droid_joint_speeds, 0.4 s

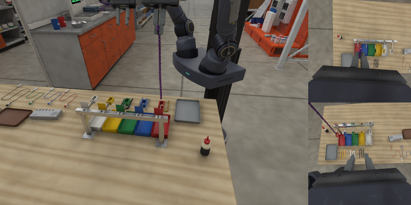R joints -20 34 16 63 -10 65 -28, 560 48 408, 29 49 -82, 86 -51 0, 30. L joints -17 20 -21 58 -28 88 47, 523 372 435, 21 28 -94, 81 -59 0, 6. Torso joints 521. Camera 773 916 580, -31 -75 -59, -92 40 -2

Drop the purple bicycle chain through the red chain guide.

[0.00, 0.00, 0.00, 0.00, 0.00, 0.00, 0.00, 0.72, 0.02, 0.02, -0.03, -0.04, 0.01, 0.04, 0.08, 1.00, 0.000]
